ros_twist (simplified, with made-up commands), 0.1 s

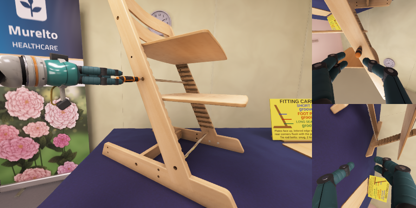R 485 -389 221, 83 25 -49, 47 15 87, 46, tips 0 -32 145, 12 31 147, -12 32 146. L 575 189 396, 84 -54 1, 54 84 9, 38, tips 0 5 144, 12 -51 147, -12 -48 147. Base. Head 5 7. Camera 200 8 363, 99 9 -13, 9 -100 0

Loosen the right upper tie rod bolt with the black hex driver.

right_twist: {linear: {x: 0.000, y: 0.000, z: 0.000}, angular: {x: 0.00, y: 0.00, z: 0.00}}
right_gripper: {position: 0.046}
right_thumb: {thumb_x: 0.000, thumb_y: 0.000, thumb_z: 0.000}
right_index: {index_x: 0.000, index_y: 0.000, index_z: 0.000}
right_middle: {middle_x: 0.000, middle_y: 0.000, middle_z: 0.000}
left_twist: {linear: {x: 0.063, y: -0.006, z: -0.005}, angular: {x: -0.06, y: -0.08, z: -0.10}}
left_gripper: {position: 0.038}
left_thumb: {thumb_x: 0.000, thumb_y: 0.000, thumb_z: 0.000}
left_index: {index_x: 0.000, index_y: 0.000, index_z: 0.000}
left_middle: {middle_x: 0.000, middle_y: 0.000, middle_z: 0.000}
cmd_vel: {linear: {x: 0.000, y: 0.000}, angular: {z: 0.00}}
head: {pan: 0.00, tilt: 0.00}
